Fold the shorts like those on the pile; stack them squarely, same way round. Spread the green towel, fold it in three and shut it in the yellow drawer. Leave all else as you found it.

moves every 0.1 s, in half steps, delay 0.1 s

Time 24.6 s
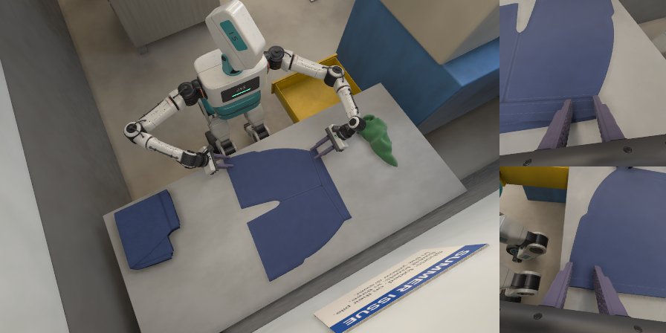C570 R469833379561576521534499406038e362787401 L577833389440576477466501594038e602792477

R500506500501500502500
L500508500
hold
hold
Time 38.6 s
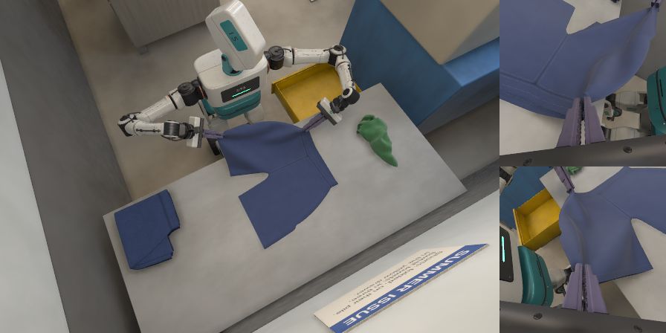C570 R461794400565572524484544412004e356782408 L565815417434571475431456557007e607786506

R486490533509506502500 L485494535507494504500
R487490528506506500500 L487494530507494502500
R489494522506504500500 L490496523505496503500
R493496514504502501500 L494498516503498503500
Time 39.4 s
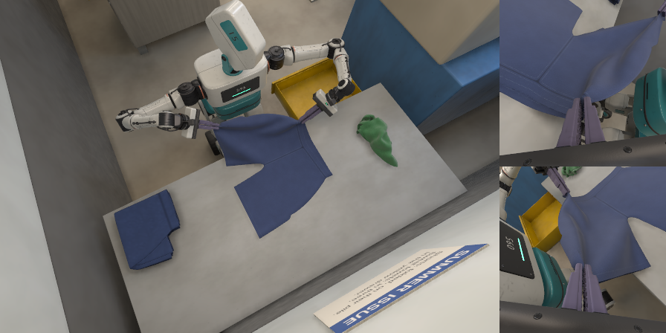C570 R457791409566571525478550416004e353783414 L560813427433571476429450549007e606786516

R500500500
hold
hold
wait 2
R502494493502502501500 L503496497502496501500
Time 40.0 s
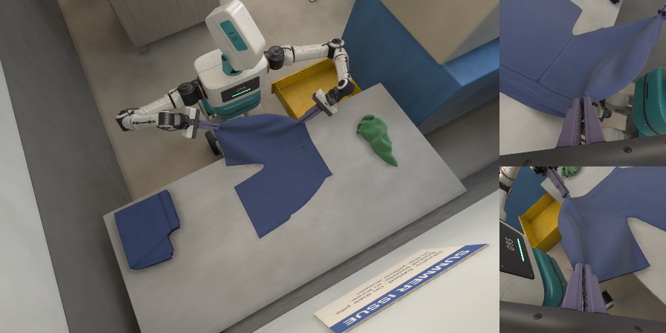C570 R457791409566571524477550416004e353783414 L560813427434571476429450549007e606786515

R505490486505502503500 L505494495505494503500
R508484477507504502500 L508492490505490505500
R511480470511508501500 L508488485507486504500
R513474463513510503500 L510484483512484505500
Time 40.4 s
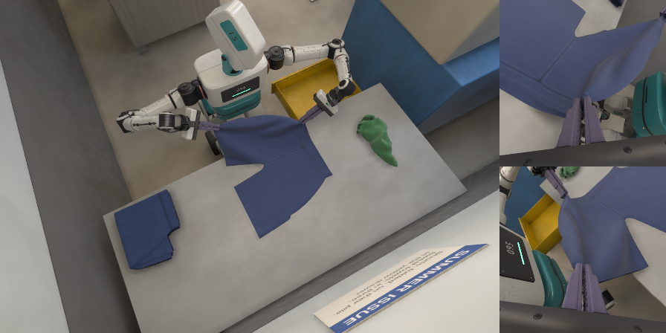C570 R458789407566571525476552418004e355782411 L561813426433570475428448546007e606786515

R514472459514510505500e526482466 L511482480512484507500
R516470458514510505500e527478468 L513484480512482507500
R516468458513510503500 L514484482512480507500
R515468457513512503500 L513482480512480507500e499490490
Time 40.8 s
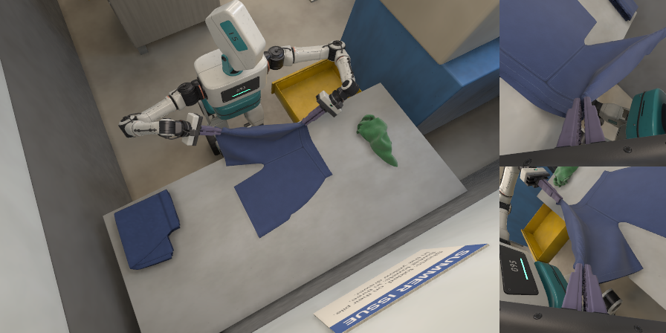C570 R462783398566570528468560426004e360778404 L564809421433569473426440530006e607785511

R515470457514512505500 L513482480514482507500e500488485
R518470458514510505500 L514484482514482507500
R518470458513510503500 L513484480512482507500
R517476454513512503500 L515486477512482507500
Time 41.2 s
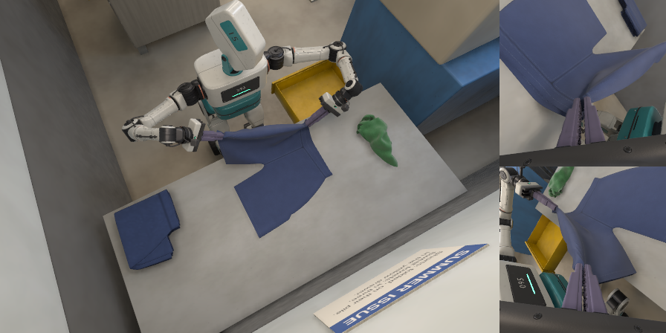C570 R465776389566569530461566436004e368774397 L567805417434569470426434513007e607783508

R518486452514514505500 L513490478512484507500
R519490449514514507500 L513492478512486507500
R519490449514514505500 L515492479512488507500
R519490449514514505500 L515492477512488507500
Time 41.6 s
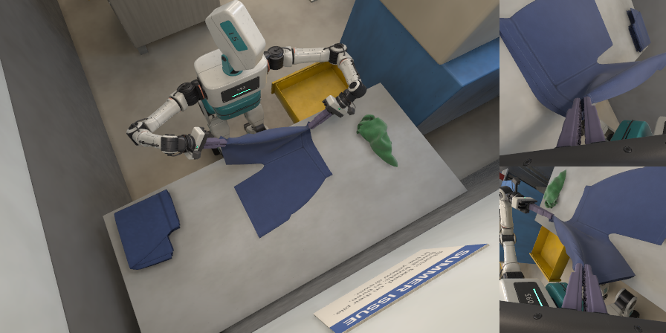C570 R469772378566568532453570447004e375771391 L569803412434568469429429498007e607783504

R519490449512514505500 L515492477512486507500
R519490449512514505500 L515492477514486507500
R520488451514514505500e537480484 L513492480514486505500
R517490454512514505500e534480487 L511494480512488505500
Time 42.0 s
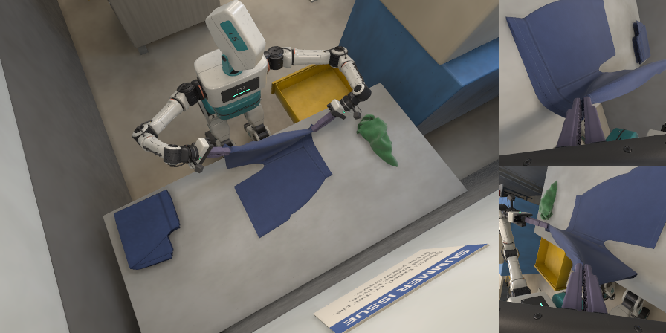C570 R474770367567567532446573459004e383768386 L573801407433567469434426484007e607781498

R514492461509512504500e528484490 L512494482510490506500
R511494470507508502500 L509496487507492504500
R507496480505506503500 L506496492504494501500
R504496491 L503498497502496499500
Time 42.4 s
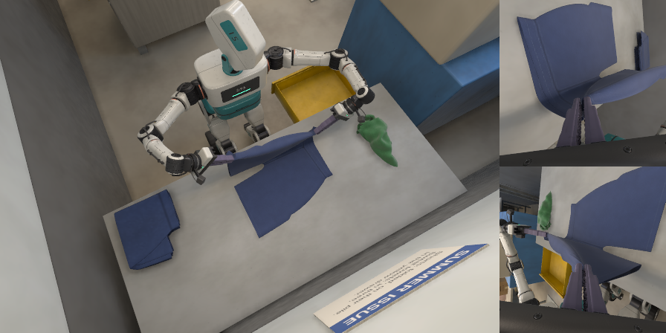C570 R477769359567567532441574470004e390765384 L575800404432567469439426473007e606780494

hold
hold
hold
hold
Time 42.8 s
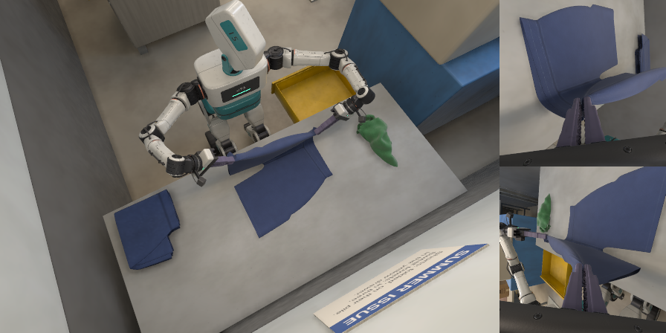C570 R478768357567567531439574471004e391764384 L575799403433567468439426472007e606780494

hold
hold
hold
hold
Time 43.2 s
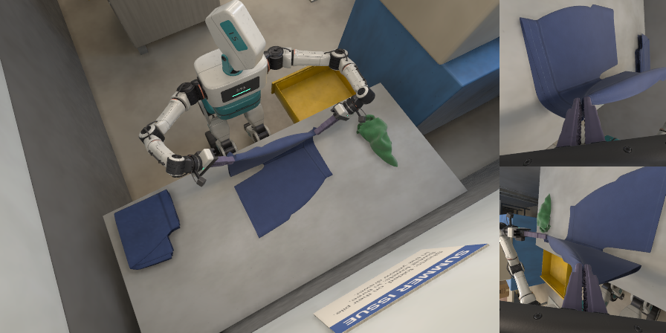C570 R478768357567567531439574471004e391764384 L575800403433567468439426472007e606780494

hold
hold
hold
hold
